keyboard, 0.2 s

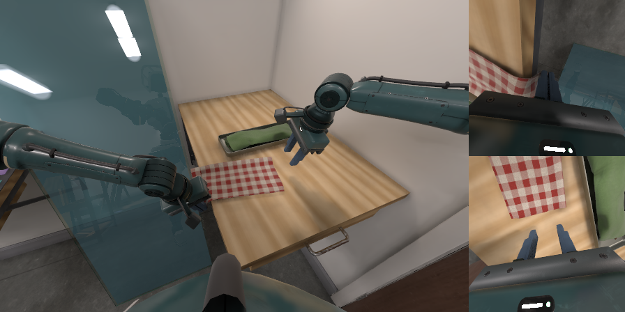R 166 354 399, -17 97 18, -18 -21 96, 39. L -95 465 296, 26 93 27, -90 34 -28, 2. Base. Head -2 42. Camera 1250, 0 67 74, 100 0 0

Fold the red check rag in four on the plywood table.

L> r2 l1
